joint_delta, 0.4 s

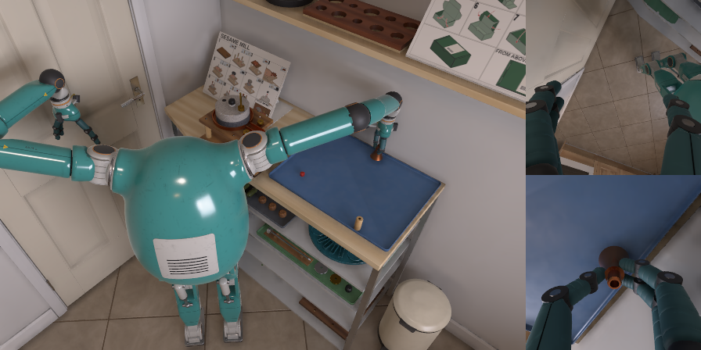R joints 100 107 -130 59 -52 68 150, 265 -754 60, 0 0 -100, 98 -20 0, 15, tips 0 -17 145, 12 15 146, -12 15 146. L joints 80 121 -49 131 -57 94 -74, 251 378 239, 0 -1 -100, -35 -94 1, 126, tips 0 75 145, 12 -74 147, -12 -74 147. Torso joints 480. Base. Camera -903 -155 1198, 68 -7 -73, -11 -99 0

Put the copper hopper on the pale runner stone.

R562538579492398611528485t500512495i500491496m500490496 B500500500
